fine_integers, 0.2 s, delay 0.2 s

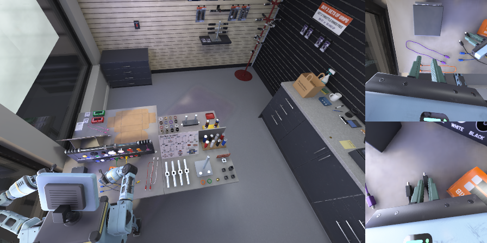R 465 76 16, 41 45 -79, 73 -68 -1, 13. L 411 317 246, 8 -2 -100, -19 -98 0, 26. Base. Camera -70 -601 1642, 56 -11 -82, -15 -99 3
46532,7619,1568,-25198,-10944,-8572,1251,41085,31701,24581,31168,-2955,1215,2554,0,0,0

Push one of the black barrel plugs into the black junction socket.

46630,7652,2671,-25310,-10701,-8511,0,41084,31714,24618,31164,-2953,1221,2554,-2,-2,1
